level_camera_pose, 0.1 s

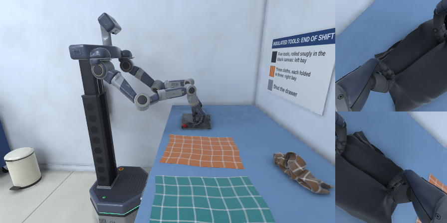R 168 432 1115, -33 94 11, 94 33 -3, 0, tips 15 46 122, 22 56 125, 4 56 124, -13 52 121, -28 54 110. L 188 432 1316, -34 94 -3, -93 -33 18, 0, tips 15 -46 121, 22 -55 126, 5 -54 124, -13 -50 121, -27 -52 109. Base. Camera 1282, -1 30 95, 100 4 0
R542608529467594511594533497000t500500500i500500500m500500500r500500500l500500500 L547608579466594497407467518000t500500500i500500500m500500500r500500500l500500500 B500500500

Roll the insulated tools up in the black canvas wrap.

R542609529466594511594534497000t502511495i499490496m500497499 L547608579465594497408466518000t503489495i498512496m499502499l500499500
